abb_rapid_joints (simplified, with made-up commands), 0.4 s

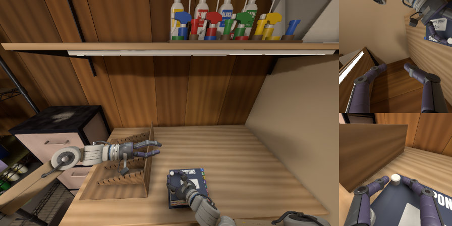R joints 30 23 -94 91 41 -30 128, 437 -31 908, 81 47 -36, 50 -86 1, 28, tips 0 -22 146, 0 22 147. L joints 38 36 -41 98 -42 17 34, 430 38 1122, 19 -97 -13, 20 17 -97, 38, tips 0 28 146, 0 -27 146. Torso joints 612. Base. Head -2 32. Camera 106 -2 1504, 85 -3 -53, -3 -100 0
T_ROB_R: MoveAbsJ [30.5,22.8,-94.3,91.2,41.0,-29.7,128.4], v10, fine, tool0;
T_ROB_R: g_MoveTo 28.2;
T_ROB_R: Set_thumb [0.0,-22.4,146.2];
T_ROB_R: Set_index [0.0,22.4,147.2];
T_ROB_L: MoveAbsJ [38.4,35.8,-41.4,98.3,-42.5,17.1,33.7], v10, fine, tool0;
T_ROB_L: g_MoveTo 38.3;
T_ROB_L: Set_thumb [0.0,27.9,145.7];
T_ROB_L: Set_index [0.0,-27.0,146.4];
Set_torso [612.4];
Set_base [0.0,0.0,0.0];
Set_head [-1.9,32.0];

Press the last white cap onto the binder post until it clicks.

T_ROB_R: MoveAbsJ [32.1,22.3,-95.8,96.5,43.6,-34.8,125.3], v80, fine, tool0;
T_ROB_R: g_MoveTo 27.4;
T_ROB_R: Set_index [0.0,22.3,147.2];
T_ROB_L: MoveAbsJ [38.5,35.8,-41.3,98.4,-42.5,17.0,33.8], v10, fine, tool0;
T_ROB_L: g_MoveTo 38.9;
T_ROB_L: Set_thumb [0.0,28.4,145.6];
T_ROB_L: Set_index [0.0,-27.9,146.3];
Set_base [0.1,0.1,0.0];
Set_head [-1.8,32.1];
